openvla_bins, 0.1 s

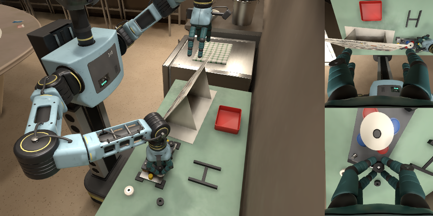R -9 221 757, 5 75 66, 100 -7 1, 8, tips 19 -12 131, 19 12 131, -19 12 131, -19 -12 131. L 135 -229 739, 5 74 67, -37 63 -68, 112, tips 19 66 131, 19 -66 131, -19 -66 131, -19 66 131. Base. Camera 729, -5 -74 -67

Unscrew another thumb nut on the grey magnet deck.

128 128 128 130 162 157 18 128 128 128 128 128 128 128 128 128 128 128 128 128 128 128 128 128 128 255 128 128 128 128 128 128 128 128 128 128 128 128 128 128 128
